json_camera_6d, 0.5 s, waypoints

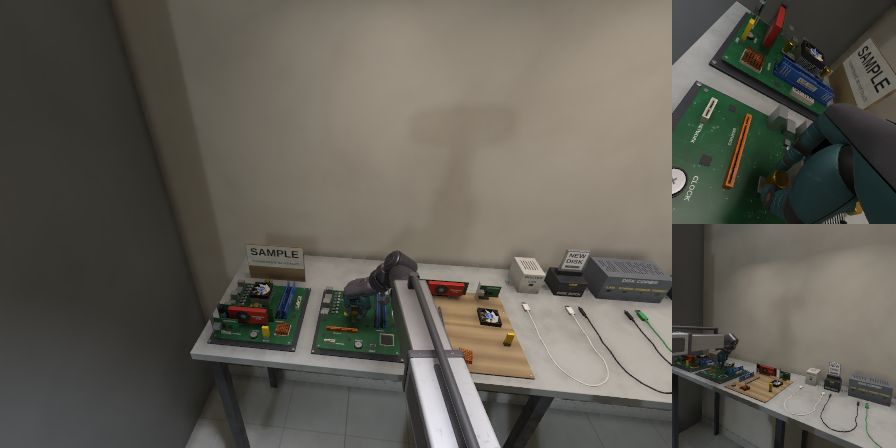R 56 267 974, -2 86 51, -92 -22 33, 2, tips 18 32 122, 16 63 122, 6 34 81, -8 31 74, -18 32 65. Base. Camera 782, 0 -85 -52
{"arm": {"position": [0.056, 0.267, 0.974], "rotation": [-0.393, 0.459, -0.797, -0.919, -0.216, 0.329], "gripper": 0.002, "thumb": [0.018, 0.032, 0.122], "index": [0.016, 0.063, 0.122], "middle": [0.006, 0.034, 0.081], "ring": [-0.008, 0.031, 0.074], "little": [-0.018, 0.032, 0.065]}, "base": [0.000, 0.000, 0.000]}

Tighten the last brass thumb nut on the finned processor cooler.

{"arm": {"position": [0.056, 0.267, 0.974], "rotation": [-0.394, 0.459, -0.796, -0.919, -0.217, 0.330], "gripper": 0.000, "thumb": [0.003, 0.037, 0.122], "index": [0.029, 0.059, 0.122], "middle": [0.007, 0.034, 0.080], "ring": [-0.008, 0.031, 0.074], "little": [-0.018, 0.032, 0.066]}, "base": [0.000, 0.000, 0.000]}
